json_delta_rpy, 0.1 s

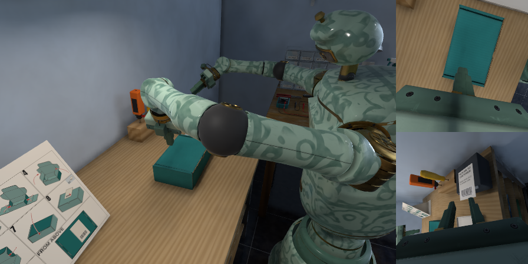R 687 -386 149, 63 55 -55, 5 -74 -67, 30. L 607 106 155, 4 -34 -94, -100 0 -4, 0. Base. Camera 310 728 576, 26 -83 -49, -95 -30 -1

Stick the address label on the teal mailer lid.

{"right": {"position": {"x": -0.6, "y": 1.3, "z": -11.3}, "rotation": {"roll": 9.3, "pitch": 3.7, "yaw": -3.7}}}
